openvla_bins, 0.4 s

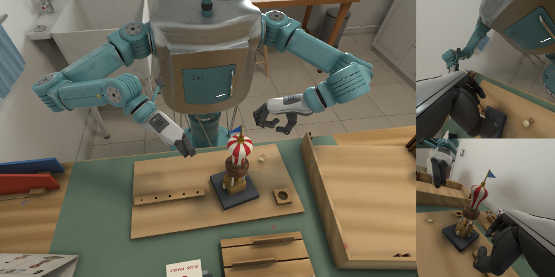R -57 32 662, 39 58 72, 59 45 -67, 13, tips 17 27 106, 17 67 108, 6 44 74. L 169 -23 683, -19 69 70, 96 28 -1, 17, tips 17 -24 106, 17 -68 108, 6 -44 74. Base. Camera 668, -1 -65 -76

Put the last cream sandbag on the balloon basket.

106 94 123 93 86 115 37 128 128 128 128 128 128 128 128 128 127 172 180 121 144 143 35 128 127 128 128 129 128 128 128 128 128 128 128
